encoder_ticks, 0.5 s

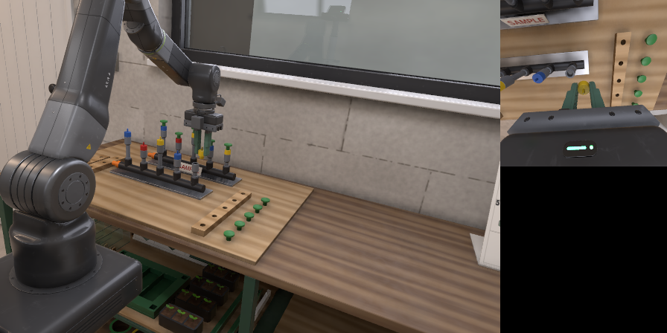R joints -5 34 84 0 63 5, 558 -27 168, 0 -1 -100, -1 -100 1, 21. Torso joints 478. Base. Camera -348 -562 508, 87 36 -34, 41 -91 10
1997,2433,3001,2045,2760,2104,21,478,0,0,2048

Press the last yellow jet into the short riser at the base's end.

1960,2450,2974,2048,2768,2140,0,478,0,0,2048
